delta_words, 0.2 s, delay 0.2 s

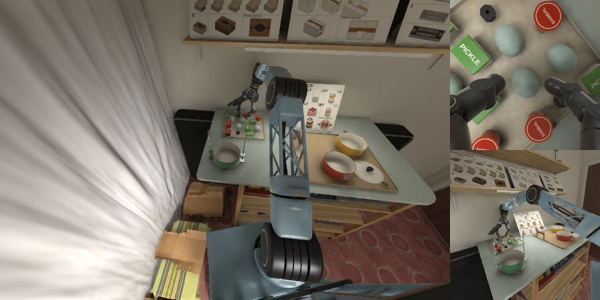R 129 614 898, -32 91 -25, -68 -3 73, 49, tips 0 -37 176, 30 123 159, 0 35 178, -30 124 157. Base. Camera 696, 0 74 67, 100 0 0

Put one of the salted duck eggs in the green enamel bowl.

R down 8 away 1 tipaway 0 open 1t500499500i500502498m500500500r500500500 B500500500
